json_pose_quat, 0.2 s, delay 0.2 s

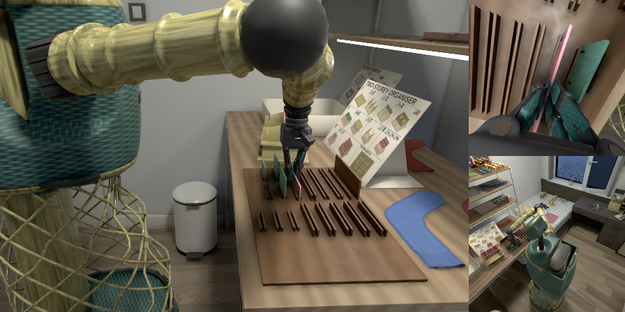R 635 -164 49, 0 0 -100, -99 13 0, 8. Base. Camera 299 -1028 460, 17 91 -37, 98 -18 1
{"arm": {"position": [0.635, -0.164, 0.049], "rotation": [0.000, 0.659, -0.753, 0.003], "gripper": 0.008}, "base": [0.000, 0.000, 0.000]}

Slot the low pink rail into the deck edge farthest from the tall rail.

{"arm": {"position": [0.635, -0.165, 0.058], "gripper": 0.000}}
